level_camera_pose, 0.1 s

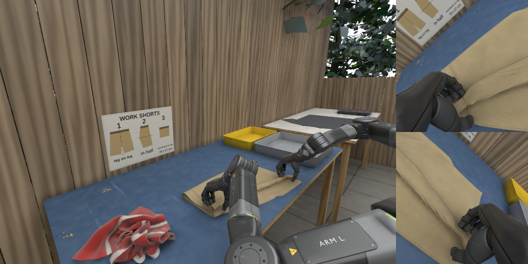R 413 463 850, -2 100 2, -69 -3 72, 40, tips 15 19 124, 21 74 125, 4 74 125, -13 75 122, -28 77 109. L 66 464 654, -3 100 3, 69 4 -72, 41, tips 15 -19 124, 21 -74 125, 4 -75 125, -13 -75 122, -27 -77 109. Base. Camera 491, -1 26 97, 100 3 0
R603616462498600502431497572040t500500500i500500500m500500500r500500500l500500500 L516616414497600503569504428041t500500500i500500500m500500500r500500500l500500500 B500500500

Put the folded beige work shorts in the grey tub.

R604616461501600500431501572040r501501499 L518616412500600500569500427041
